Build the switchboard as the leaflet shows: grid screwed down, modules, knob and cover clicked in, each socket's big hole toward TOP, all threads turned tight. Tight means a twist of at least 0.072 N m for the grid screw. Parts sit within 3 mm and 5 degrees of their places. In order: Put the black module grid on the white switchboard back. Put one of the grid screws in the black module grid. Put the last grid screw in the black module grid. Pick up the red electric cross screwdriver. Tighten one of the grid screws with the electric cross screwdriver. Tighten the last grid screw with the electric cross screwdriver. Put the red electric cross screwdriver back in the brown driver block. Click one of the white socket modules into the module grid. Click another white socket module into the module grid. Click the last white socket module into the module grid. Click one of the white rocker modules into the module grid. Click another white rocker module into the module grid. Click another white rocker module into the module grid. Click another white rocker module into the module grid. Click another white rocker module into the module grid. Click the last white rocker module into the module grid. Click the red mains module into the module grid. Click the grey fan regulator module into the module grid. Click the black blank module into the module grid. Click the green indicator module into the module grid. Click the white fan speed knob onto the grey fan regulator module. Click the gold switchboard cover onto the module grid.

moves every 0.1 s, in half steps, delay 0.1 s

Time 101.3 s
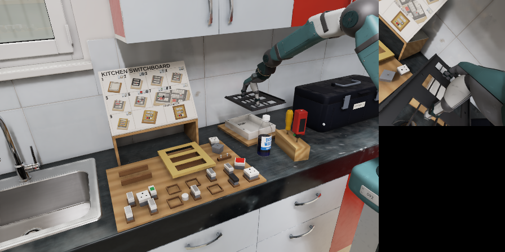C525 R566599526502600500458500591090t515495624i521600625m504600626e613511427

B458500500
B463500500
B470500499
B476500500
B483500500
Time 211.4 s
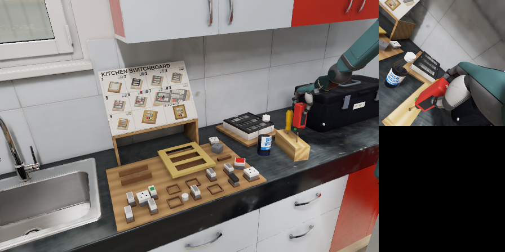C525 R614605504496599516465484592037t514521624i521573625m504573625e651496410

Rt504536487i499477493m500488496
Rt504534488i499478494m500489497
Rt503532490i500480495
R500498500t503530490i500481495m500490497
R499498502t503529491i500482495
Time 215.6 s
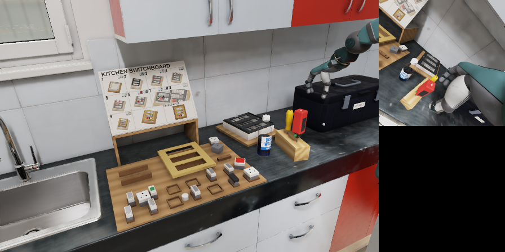C525 R620581487499600503467497594057t515511624i521582625m504582625e660493384

hold
hold
B503500500
B511500499
B524500499
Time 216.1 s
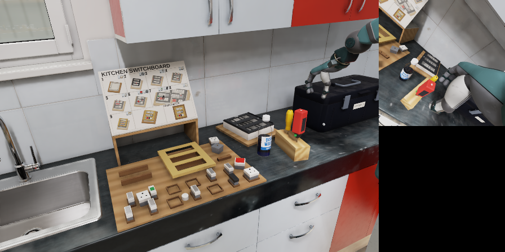C525 R619581487499600503467497594057t515511624i521582625m504582625e660493384

B536500498
B547500498
B555500497
B562500497
B565500496
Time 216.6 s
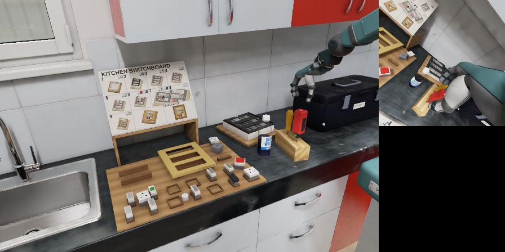C525 R599581478499600503468497595057t515511624i521582625m504582625e641493376

B567500496
B565500496
B560500496
B553500497
B544500497
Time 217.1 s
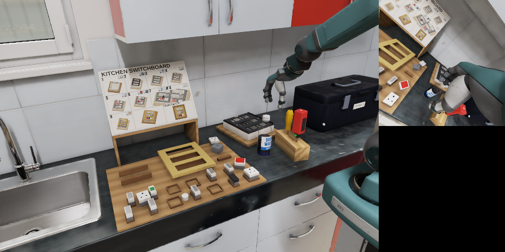C525 R569581466499600503469497595057t515511624i521582625m504582625e610493363

B533500498
B520500499
B508500500
hold
hold
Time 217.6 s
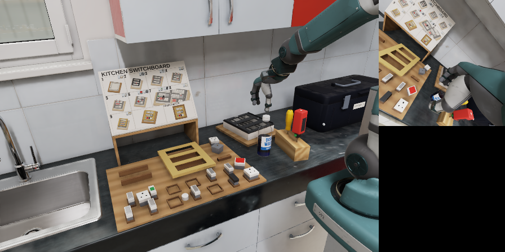C525 R558581461499600503469497595057t515511624i521582625m504582625e596493357

hold
R498504499t500501500i500499500m500499500
R500524500
R499548502
R496576502
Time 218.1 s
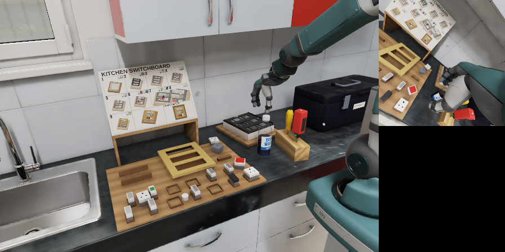C525 R559585461499600503469497595055t515511624i521581625m504582625e596493358

R495596504
R495606504
R495608504500498500500
R496608502
R496600502
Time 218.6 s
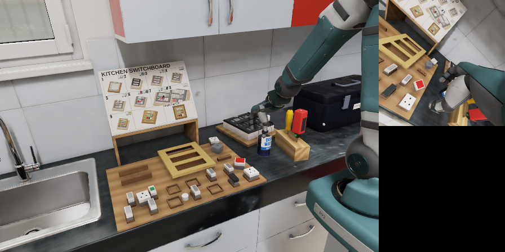C525 R557610462499600503469497595055t515512624i521581625m504582625e590494375

R497580501
R497556501
R498528499
R500508500
R500500500
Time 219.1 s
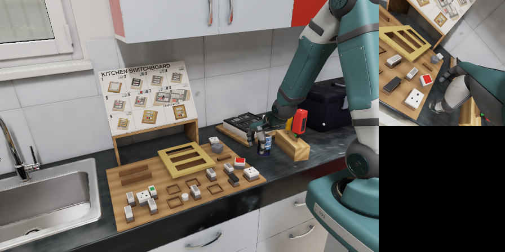C525 R557626463499600503468497595055t515512624i521581625m504582625e584499392

hold
hold
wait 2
R495522497500498500500
R488546493501494498500
R482568491499492497500
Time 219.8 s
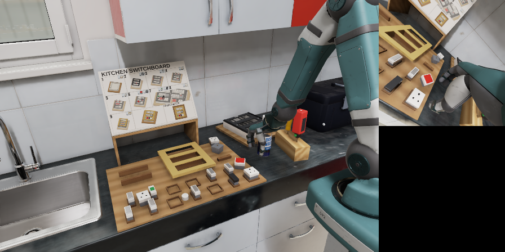C525 R556629462499600503467497594055t515512624i521581625m504582625e584499394

R480578490501492498500
R480570490501492498500
R485550491
R492526495500498500500
hold
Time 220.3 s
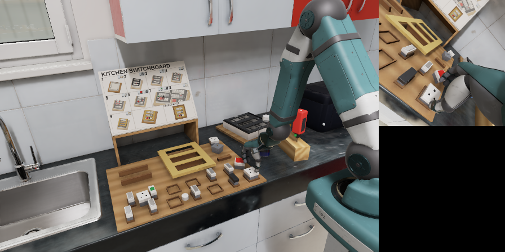C525 R552645460500600503461497592055t515512624i521581625m504582625e576509409

hold
hold
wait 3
R501514498
R501528498
R500534500
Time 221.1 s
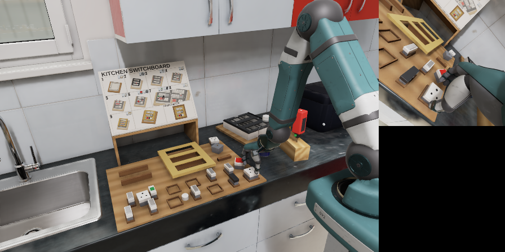C525 R552648460500600503461497592055t515512624i521581625m504582625e575510410

R500530500
R501518498
R500506500
hold
hold
Rt500506500i500495500m500494500
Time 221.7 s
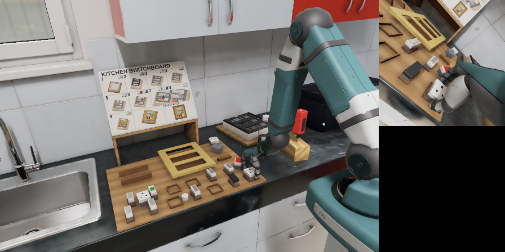C525 R552653460500600503461497592055t515512624i521581625m504582625e573515416

Rt500511500m500490500
Rt500505500i500495500m500495500
Rt500499500i500495500m500495500
Ri500495500m500499500
Rt500501500i500499500
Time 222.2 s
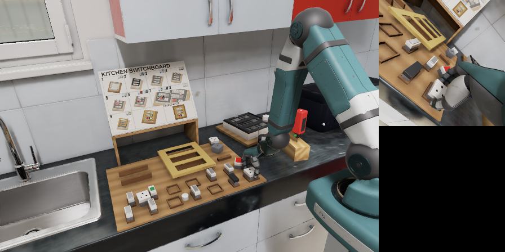C525 R552653460500600503461497592044t515516624i521575625m504574626e573515416

Rt501509499i500498499
Rt501514498i500496499m500497499
Rt501514498i500494499m500496498
Ri500492499m500493498
hold
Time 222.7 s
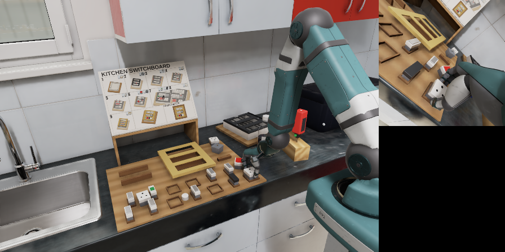C525 R552653460500600503461497592041t515518624i521574625m504574625e573515416

R500492500
R500482500t500513498m500495499
R500464500
R500446500
R498432503
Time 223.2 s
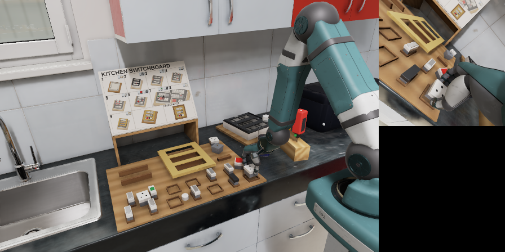C525 R552647460500600503461497592040t515518624i521573625m504574625e574512412

R494426513
R481440542
R468460574
R460478595
R457486600
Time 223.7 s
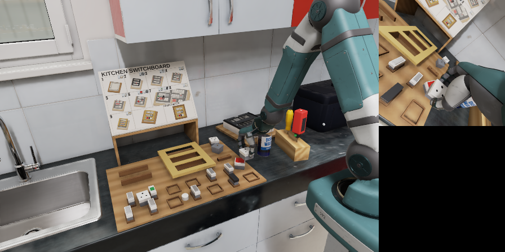C525 R547633471500600503461497592040t515518624i521573625m504574625e578504402

R457486600
R457486600502498501500
R457488600
R457488600
R457488600
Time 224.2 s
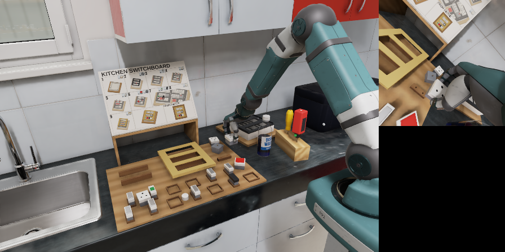C525 R535630497500600502461498592040t515518624i521573625m504574625e574513413

R457488600
R459488597
R462490592
R469492573
R478494550
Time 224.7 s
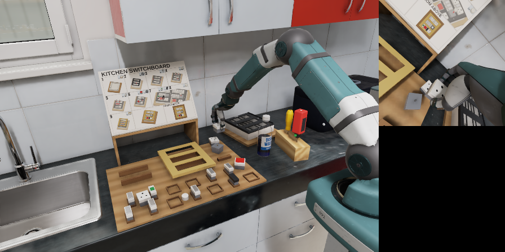C525 R524627522500600502460498592040t515518624i521573625m504574625e568527425

R489496526
R497498508
hold
hold
hold
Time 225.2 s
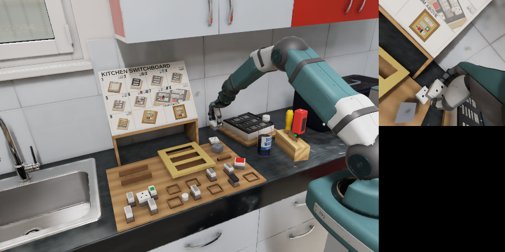C525 R522626527500600503460497592040t515518624i521573625m504574625e567532429

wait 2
B498500500
B491500500
B482500501
B472500502
B462500502
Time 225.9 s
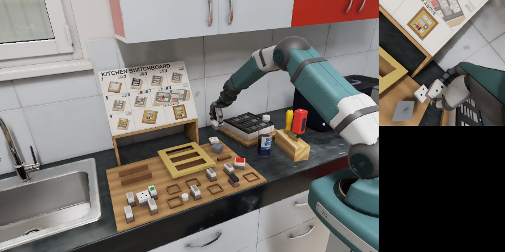C525 R525626528500600503460497592040t515518624i521573625m504574625e570532430

B453500503
B446500503
B440500504
B436500504
B432500505
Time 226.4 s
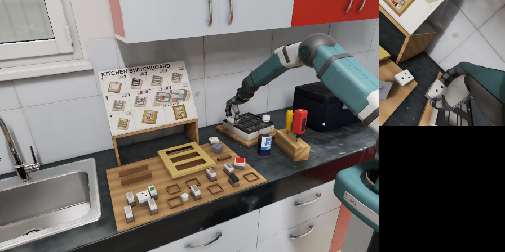C525 R547626537500600503460497591040t515518624i521573625m504574625e593532439

B429500505
B429500505
B430500504
B432500504
B436499504
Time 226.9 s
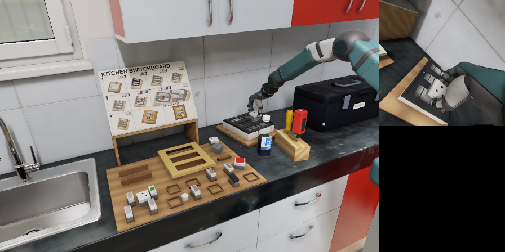C525 R579626550500600503458497591040t515518624i521573625m504574625e626532453

B441499504
B447500502
B455500501
B463500502
B472500502
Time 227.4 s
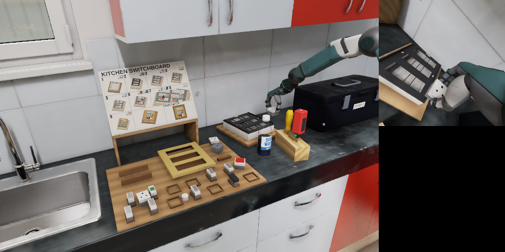C525 R604626562500600503457497590040t515518624i521573625m504574625e652532465

B482500501
hold
hold
hold
hold
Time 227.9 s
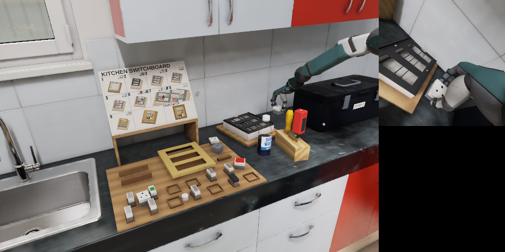C525 R611626564500600503457497590040t515518624i521573625m504574625e659532468

hold
R483500500500498500500
R461500500500496500500
R446500504500494500500
R439498504500492500500
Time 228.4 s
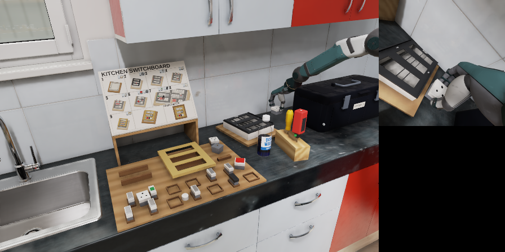C525 R607626564500600503455497589040t515518624i521573625m504574625e658534468

R446498502500494500500
R458498501502496501500
R477498501
R493500500500500500500
hold
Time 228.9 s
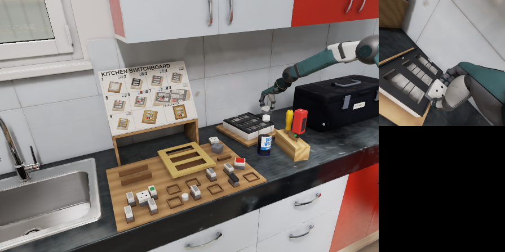C525 R595626565499600503451497587040t515518624i521573625m504574625e653539469

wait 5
R500498500500500500500
R499498497
hold
hold
R500500500
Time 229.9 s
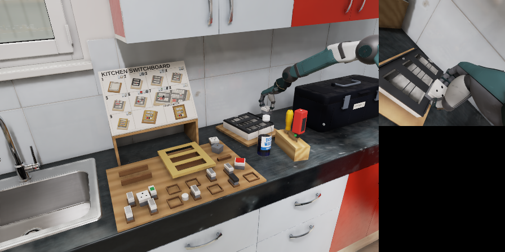C525 R595626565499600503451497587040t515518624i521573625m504574625e653539469

hold
R498502499
R492512494
R483524489500498500500
R476536486500496500500t502513498i499492499m501495499
R474540485
R482538490
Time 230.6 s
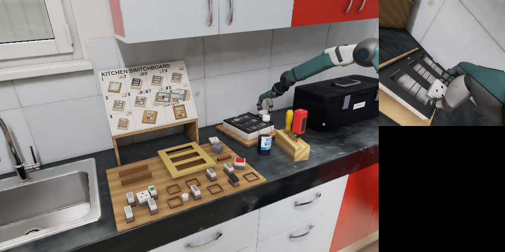C525 R591632563499600502449497586040t515518624i521573625m504574625e651542470

R492532494500500500500
R497524498
R498520499
R500518500
R500518500
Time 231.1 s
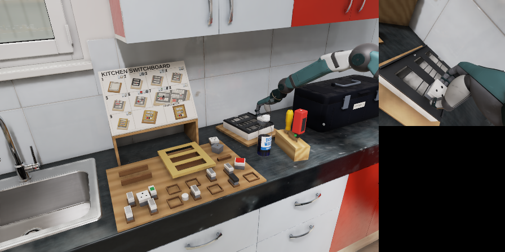C525 R590639562498600502449497586040t516518624i521573625m504573625e649546471

hold
hold
hold
R500506500t500516497i499491498m500494498
R500514500t500518497i499489498
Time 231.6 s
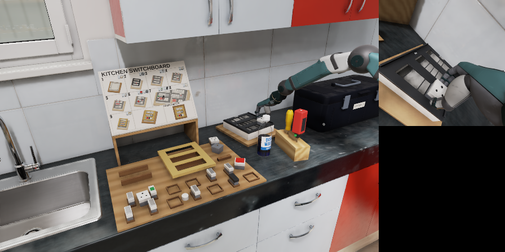C525 R590641562498600502449497586040t516518624i521573625m504573625e648547471

R500516500500500500500m500493498
R501514498t501519497
hold
R500504500
hold
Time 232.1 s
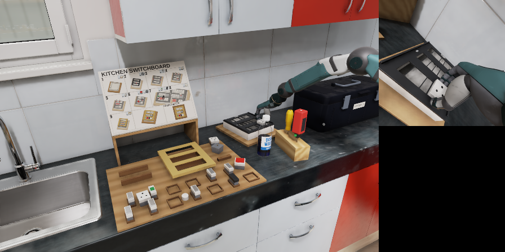C525 R590644562498600502449497586040t515518624i520573625m504573625e648549472

hold
Rt501514497i500492498m500495499
Rt500505500i500497500m500498500
Rt500499500i500501500m500501500
Rt500497500i500503500m500503500
Rt500495500i500505500m500505500
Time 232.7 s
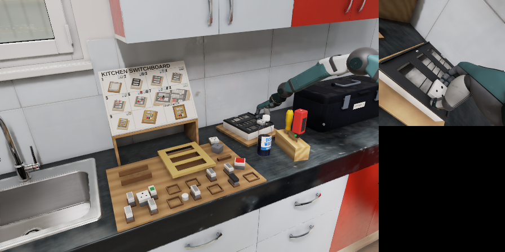C525 R590644562498600502449497586042t515517625i520574626m504574626e648549472

Rt500493500i500508500m500507500
Ri500506500
Rt500494500i501503500m500503500
hold
R501500498
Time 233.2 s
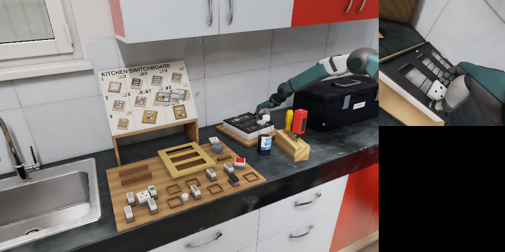C525 R590644562498600502449497586055t515512624i521582626m504582626e648549472

R501494498t501498500
R500480500t501500500
R501466498t500503500
R507466486493500496500
R515476474488500492500
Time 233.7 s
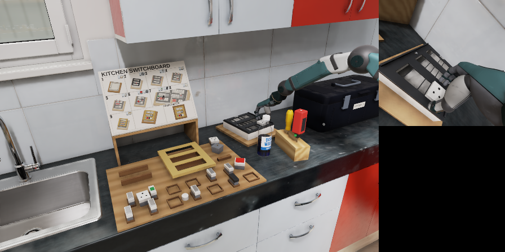C525 R590641562498600502449497586057t515510624i521582626m504582626e649547471

R520486467484500492500
R519494469484500492500
R511502481490500493500
R504512491495500497500
R499520497
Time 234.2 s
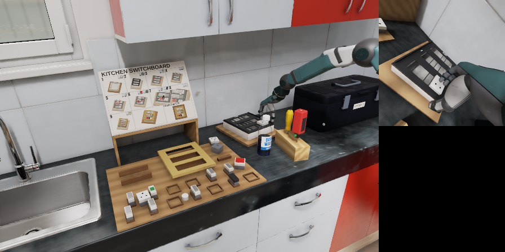C525 R594637555505599491449510586055t515512624i521582626m504582626e650542469

R500524500
R500526500
R501530498
hold
hold
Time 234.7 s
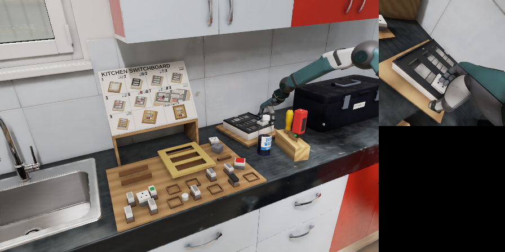C525 R594640555504600492449509586053t515512624i521579625m504580625e649544470

R502526497m500503501
Ri500504501m500504501
R502522497
R502504497i500505501m501505501
R502480497
R508450496i500504500
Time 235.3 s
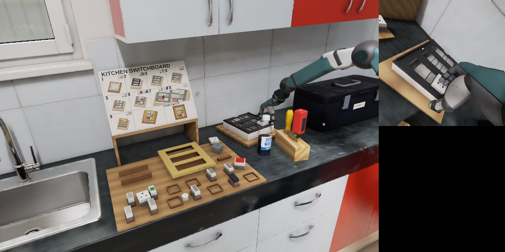C525 R594640554504600492449509586054t515512624i521580626m504581625e649543469

R515422488i500500499m500499500
R529410476503500499500i500498500
R539408468i500498500
R545408463503502499500m499499500
R546408461503502499500
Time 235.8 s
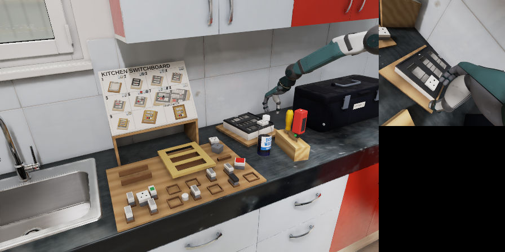C525 R599622550505600492449509586055t515512624i521582626m505582626e655528462

R547408459503502499500
R547410459503502499500
R550414454503502499500
R555420448503502499500
R561428442504502501500
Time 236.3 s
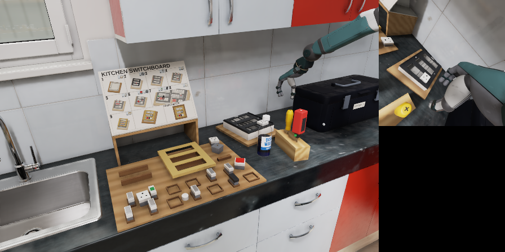C525 R611598539504600496451505587055t515512624i521582626m504582626e666509447

R564438437504502501500
R569450431504502501500
R571462427506504499500
R572474426506504499500
R567484430506504499500
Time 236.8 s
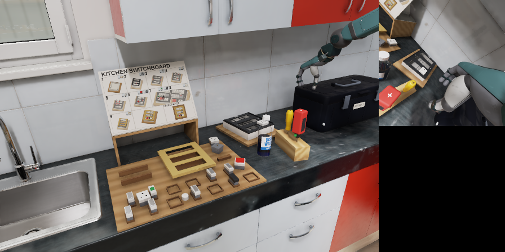C525 R628583523503600502453500588055t515512624i521582626m504582626e679496425

R555492443
R540498459503502499500
R522500479
hold
R502500501498500499500
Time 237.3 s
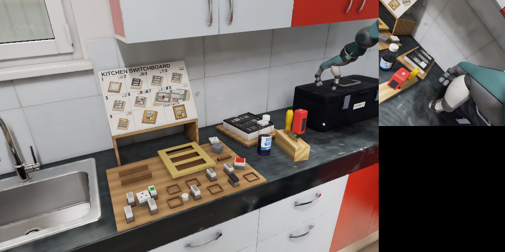C525 R641581509503600506455496589055t515512624i521582626m504582626e687493409

hold
hold
hold
hold
B501500500
B505500500
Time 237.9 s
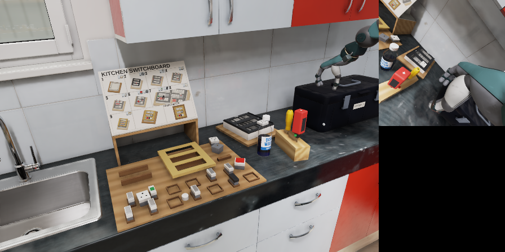C525 R641581510503600505455497589055t515512624i521582626m504582626e687493409

B510500500
B516500500
B522500499
B528500499
B534500499
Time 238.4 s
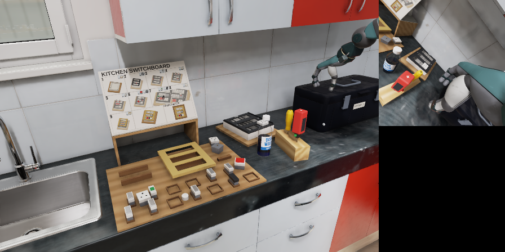C525 R635581507503600505455497589055t515512624i521582626m504582626e681493406

B539500499
B543500498
B547500498
B552500498
B557500498
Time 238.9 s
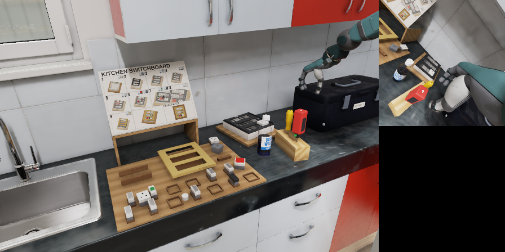C525 R617581499503600505455497589055t515512624i521582626m504582626e662493398

B560500498
B563500497
B567500497
B570500497
B572500498
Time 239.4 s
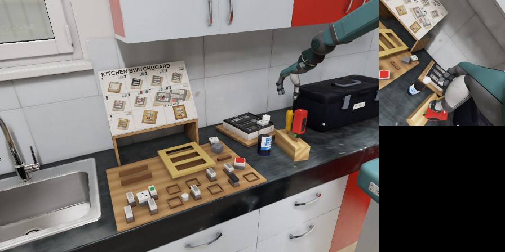C525 R588581486503600505456497590055t515512624i521582626m504582626e633493384

B574500498
B575500497
B576500497
B576499497
B577500497
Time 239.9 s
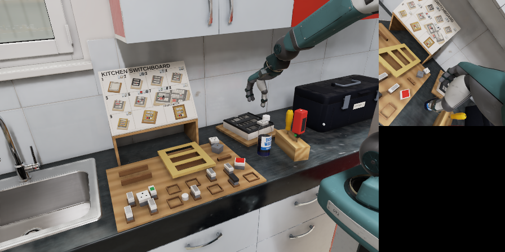C525 R553581471504600505457497590055t515512624i521582626m504582626e597493369

B577500499
B576500499
B574500497
B573500497
B571499497
